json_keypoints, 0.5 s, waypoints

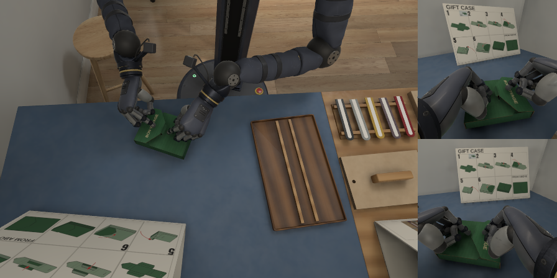R 503 -121 852, 30 61 -74, 95 -23 20, 0, tips 21 44 80, 17 48 125, 6 44 74, -10 40 66, -22 38 59. L 506 -65 841, 22 -61 -76, -97 -10 -21, 0, tips 21 -44 80, 17 -51 125, 6 -43 74, -10 -40 66, -22 -39 60. Base. Camera 751 107 1501, -35 -9 -93, -26 96 1
{"right": {"points": [467.4, -194.0, 940.4, 493.7, -119.1, 849.8, 512.7, -123.7, 853.8], "thumb": [20.8, 44.2, 80.1], "index": [17.1, 48.5, 124.7], "middle": [5.9, 43.7, 74.3], "ring": [-10.3, 40.4, 66.2], "little": [-22.5, 38.3, 59.3]}, "left": {"points": [479.0, 9.0, 931.7, 495.8, -65.5, 838.6, 515.3, -63.6, 842.8], "thumb": [21.1, -44.3, 80.4], "index": [16.7, -51.0, 125.4], "middle": [6.1, -43.4, 74.4], "ring": [-9.9, -39.9, 66.3], "little": [-22.1, -38.6, 59.7]}, "base": [0.0, 0.0, 0.000]}

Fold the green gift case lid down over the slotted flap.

{"right": {"points": [467.8, -194.1, 940.2, 494.0, -119.2, 849.6, 513.0, -123.8, 853.6], "thumb": [20.8, 44.3, 79.9], "index": [16.9, 48.3, 125.0], "middle": [6.1, 43.9, 75.0], "ring": [-10.1, 40.3, 66.6], "little": [-22.0, 38.1, 59.7]}, "left": {"points": [479.6, 1.5, 930.9, 496.3, -72.8, 837.6, 515.7, -70.8, 841.7], "thumb": [21.1, -43.7, 80.2], "index": [15.1, -57.3, 126.6], "middle": [6.0, -43.4, 74.3], "ring": [-10.0, -39.4, 66.8], "little": [-22.1, -38.6, 59.6]}}
